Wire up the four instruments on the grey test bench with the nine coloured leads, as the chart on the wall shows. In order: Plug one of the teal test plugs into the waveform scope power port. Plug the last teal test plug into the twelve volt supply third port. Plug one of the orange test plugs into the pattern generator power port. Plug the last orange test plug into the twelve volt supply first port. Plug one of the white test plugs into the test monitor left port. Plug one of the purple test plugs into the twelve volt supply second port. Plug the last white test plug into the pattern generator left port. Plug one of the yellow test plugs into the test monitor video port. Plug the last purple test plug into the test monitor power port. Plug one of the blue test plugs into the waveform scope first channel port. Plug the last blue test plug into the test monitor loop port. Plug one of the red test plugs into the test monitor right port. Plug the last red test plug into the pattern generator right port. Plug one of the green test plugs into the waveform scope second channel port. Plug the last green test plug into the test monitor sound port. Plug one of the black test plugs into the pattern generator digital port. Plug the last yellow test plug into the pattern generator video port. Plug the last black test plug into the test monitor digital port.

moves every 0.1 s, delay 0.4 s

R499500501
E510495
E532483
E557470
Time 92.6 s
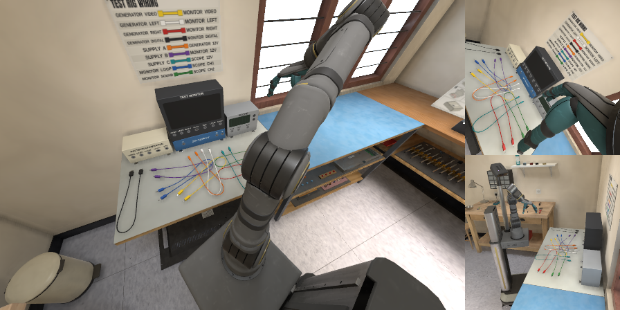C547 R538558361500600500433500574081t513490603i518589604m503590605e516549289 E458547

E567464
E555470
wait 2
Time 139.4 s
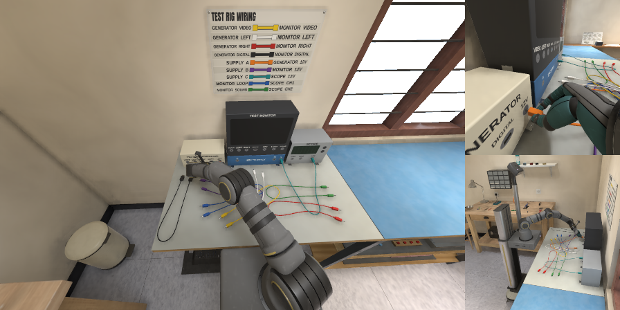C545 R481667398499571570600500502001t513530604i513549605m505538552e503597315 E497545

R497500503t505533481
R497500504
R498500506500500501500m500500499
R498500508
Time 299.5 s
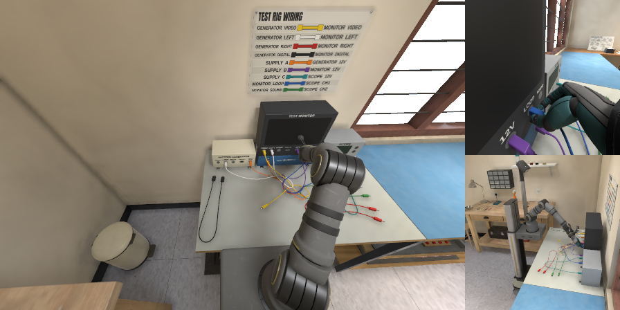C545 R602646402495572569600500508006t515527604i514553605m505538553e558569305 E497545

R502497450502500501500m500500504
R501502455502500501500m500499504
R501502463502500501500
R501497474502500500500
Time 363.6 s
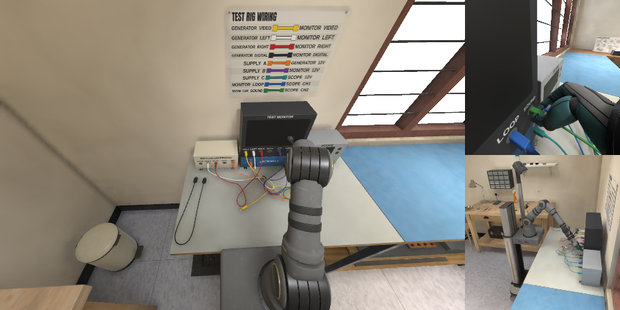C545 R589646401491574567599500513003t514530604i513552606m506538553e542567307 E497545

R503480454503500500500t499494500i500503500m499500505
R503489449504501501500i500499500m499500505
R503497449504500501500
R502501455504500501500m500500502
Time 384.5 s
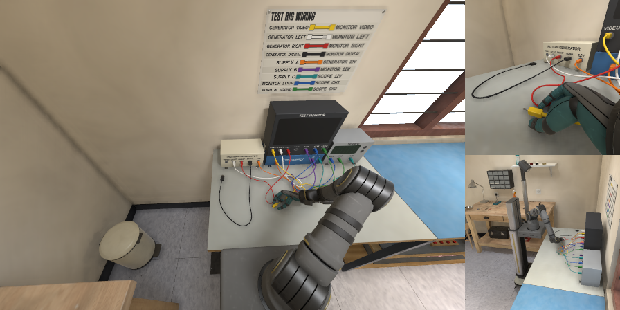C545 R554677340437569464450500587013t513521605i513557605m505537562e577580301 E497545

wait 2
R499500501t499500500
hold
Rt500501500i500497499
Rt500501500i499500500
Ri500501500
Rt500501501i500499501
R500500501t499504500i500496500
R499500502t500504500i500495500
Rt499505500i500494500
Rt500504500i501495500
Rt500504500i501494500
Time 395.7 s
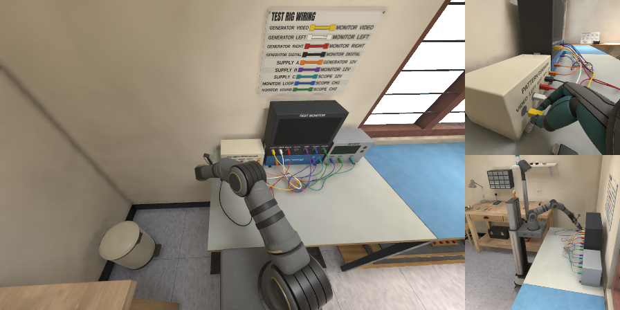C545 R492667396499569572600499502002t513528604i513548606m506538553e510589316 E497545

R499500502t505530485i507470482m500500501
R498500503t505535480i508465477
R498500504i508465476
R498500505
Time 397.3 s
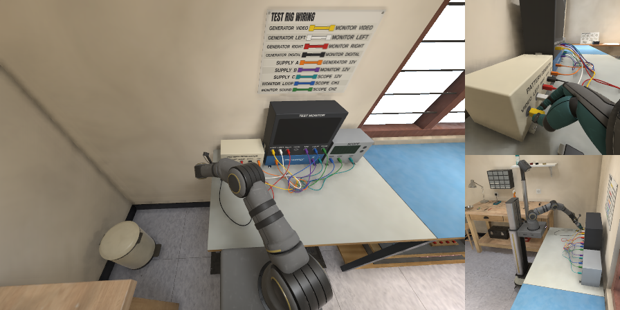C545 R491667398500569572600499501000t513531604i513548605m506538553e509592317 E497545

R500500508
hold
hold
hold
R500500503
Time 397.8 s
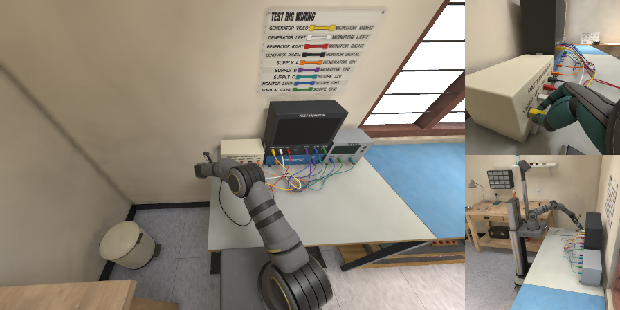C545 R492667399500569572600499501000t513531604i513548605m506538553e510592317 E497545

R501500501
R501500498
R501500497
R501500497
Rt505531483i508466478
R501499498t504526487i507471483
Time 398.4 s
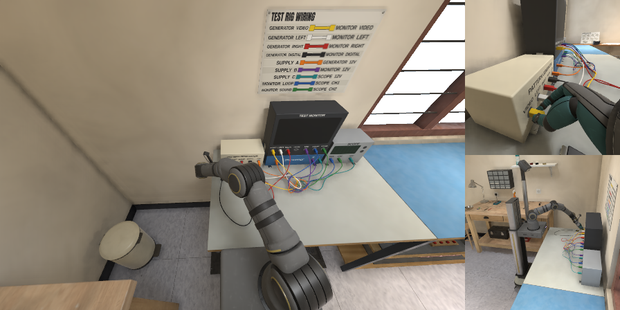C545 R492667399499569572600499501000t513530604i513548605m506538553e510591317 E497545

R501499498t504529485i507468480
Rt504533482i508465477
Rt503527487i506471483
R500499499t501510497i502489496
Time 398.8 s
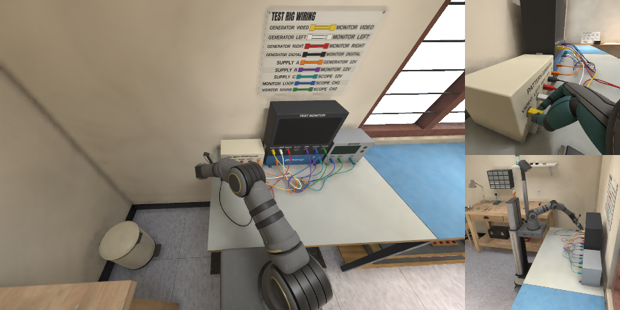C545 R492668398499569573600499502000t514530604i513548605m506538552e510591316 E497545

R500499500t500499500i500501500
Rt500499500i499501500
Rt500498500i499501500
Rt500498499i499501499
R501498498t500495499i500505499m500500501
R501487489t500490500i500512499m500500502
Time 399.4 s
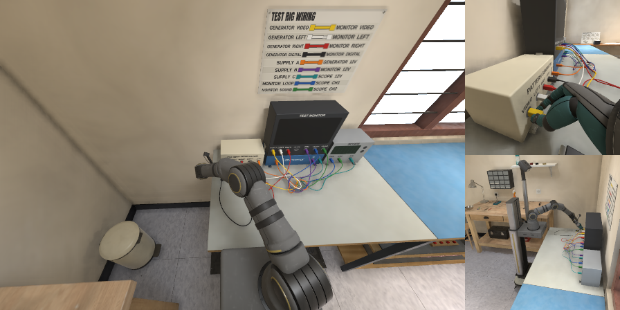C545 R492667398499569573600500502003t514528604i513550606m506538552e510591316 E497545

R500475477t499487501i500516500m500499506
R494473461500503500500i500511500m500500505
R486479448500505500500i500504500m500500505
R479489441500508500500m500500505
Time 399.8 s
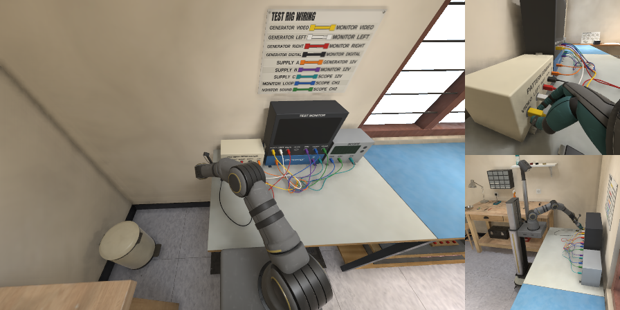C545 R492666397499569573600500502011t514523604i513555605m506538553e510590316 E497545

R476495442500509500500
R478502452500508500500
R483508464500507500500
R491515482
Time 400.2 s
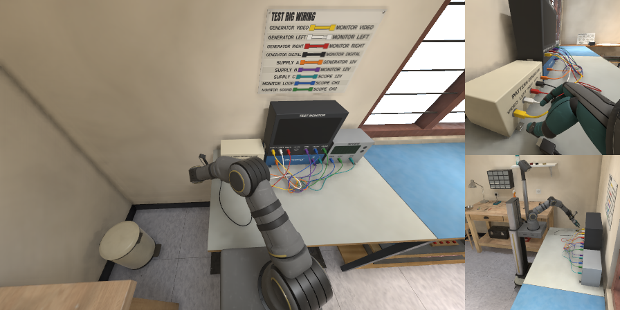C545 R488659381502568573600500497025t513513605i513566605m506537560e510580310 E497545

R497519496
R501514503
R501507503
R501502501
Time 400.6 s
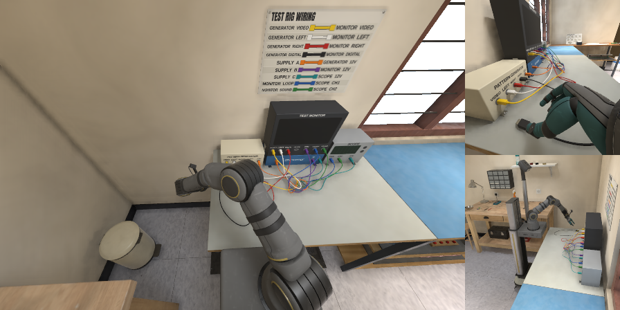C545 R481661368508568573599500489026t513513605i513565605m506537562e505581308 E497545

hold
hold
R505504510499501500500t500503500i500498500
R508509520499502500500t500506500i500495500
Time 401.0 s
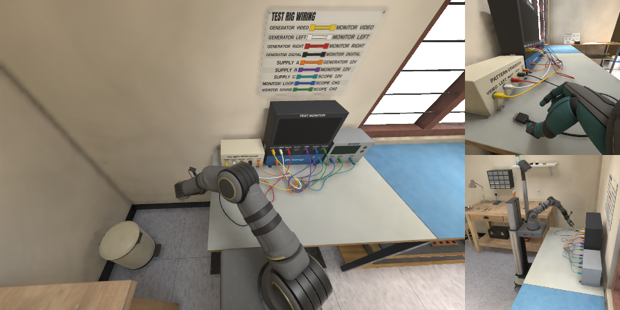C545 R481665368508568573599500488026t513513605i513565605m506537562e504583309 E497545

R511514528499502500500t500502500i500498500
R511517528499502500500t500506499i500495499
R510517522499502500500t500499500i500501500
R507516514
R504516507
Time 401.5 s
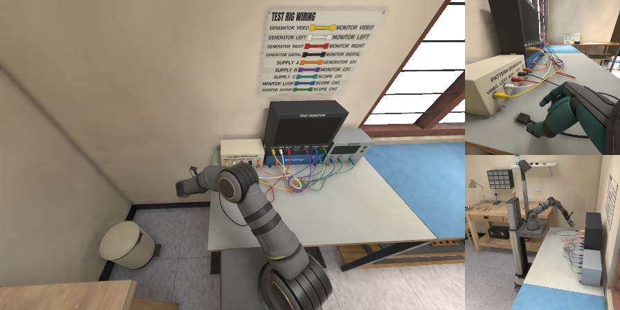C545 R483667372510569572599500487021t513516605i513562605m506537562e504587311 E497545

R502515503
R501511501
R501508500
hold
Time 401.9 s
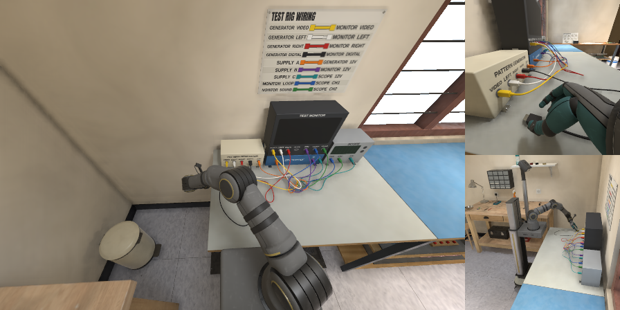C545 R486673379511570571599499485020t513517605i513562605m506537562e503593313 E497545

hold
hold
R501500500t500503500i500498500
Rt500505500i500496500
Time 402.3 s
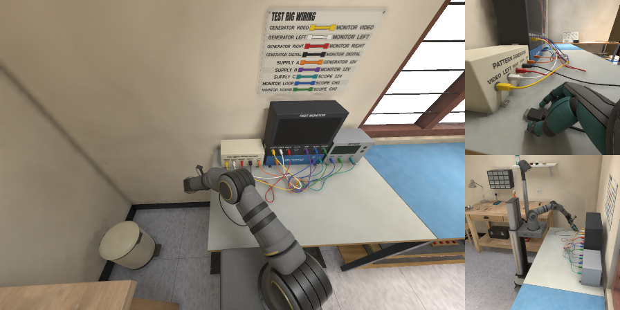C545 R486677380511570571599499485021t513516605i513563605m506537562e503596314 E497545

Rt500505500
Rt500505500i500496500
Rt500504500i500496500
Rt500504500i500496500
Rt500504500i500496500
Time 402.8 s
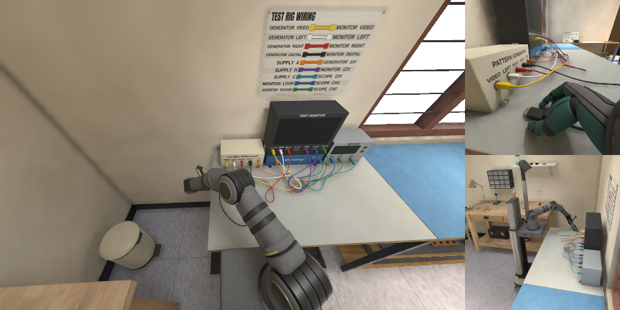C545 R486677380511570571599499485017t513519605i513560605m506537562e503596314 E497545

Rt500504500i500496500
Rt499500500i500498500
Rt500505499i501496499
Rt500510497i501491497m500500497
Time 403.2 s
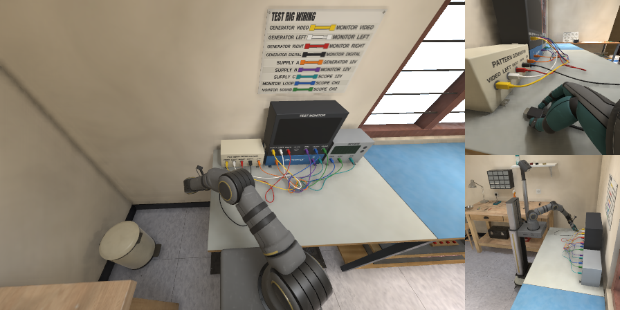C545 R486677380511570571599499485010t513524605i513556605m506537562e503596314 E497545

Rt501514495i502488496
hold
Rt501513496i502487496m500500497
R501497500
R500483496m500500497
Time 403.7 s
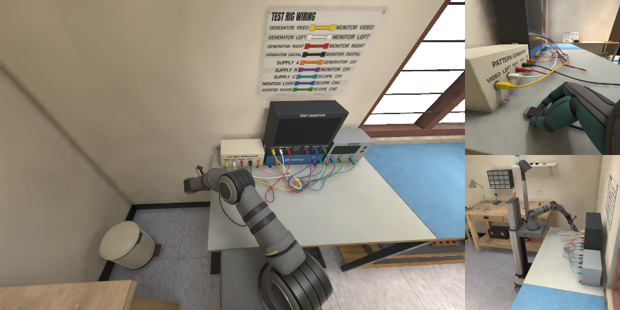C545 R486677380511570571599499485007t513526605i513554605m506537561e503596314 E497545

R500466492
R505451490m500500498
R513444491
R528445495499499500500m500500498
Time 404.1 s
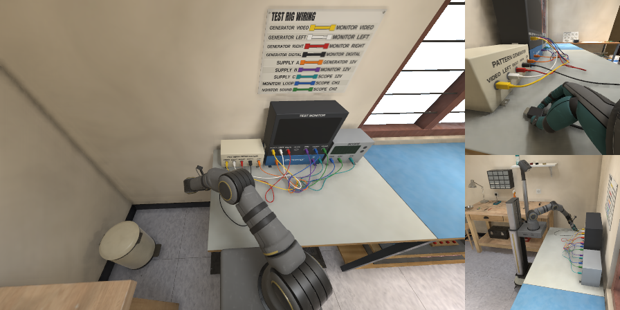C545 R486676380511570571599499485006t513526604i514554605m506537557e503595314 E497545

R542450500499498500500
R552456504499498500500
R557461507500498500500t502513496m500501498
R560466508500498500500
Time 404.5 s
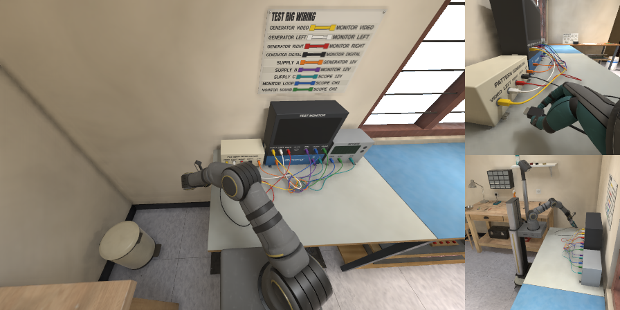C545 R488660377511570571599500485006t513526604i513554605m506537555e509580310 E497545

R562472508499498500500
R565479508499497500500
R567486508499497500500
R569492508499497500500
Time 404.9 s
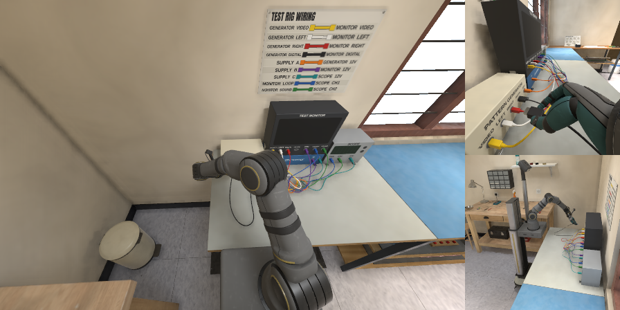C545 R505645378508570571599500488007t513526604i513554605m506538553e522565303 E497545

R569495508
R569498509500498500500
R569500509500497500500
R569502508499497500500
